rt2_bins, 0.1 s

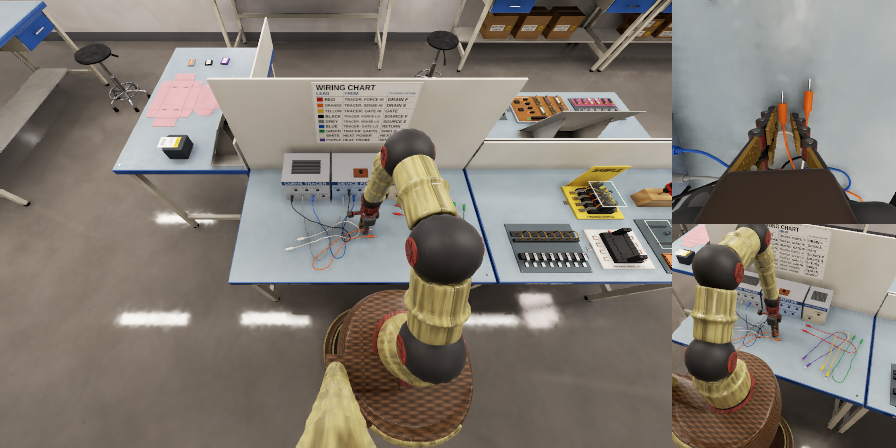R 545 50 20, 0 0 -100, -99 -13 0, 21. Base. Head 0 63. Camera 42 192 1084, 45 0 -89, 0 -100 0

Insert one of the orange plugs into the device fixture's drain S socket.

0 128 128 128 128 128 128 234 128 128 128 128 128
